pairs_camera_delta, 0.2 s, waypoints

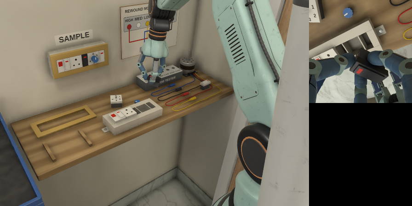R -14 -91 990, -15 86 49, 93 29 -23, 20, tips 0 -16 145, 18 10 146, -15 9 146. Base. Camera 1470, 5 -83 -56

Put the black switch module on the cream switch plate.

position x=-18 y=+7 z=-12 rotation rx=-2.9 ry=+7.3 rz=+5.6 grip=-15 thumb thumb_x=+1 thumb_y=+9 thumb_z=-4 index index_x=-19 index_y=-9 index_z=-10 middle middle_x=+15 middle_y=-5 middle_z=-8 | base forward=+0 left=+0 turn_left=+0.0
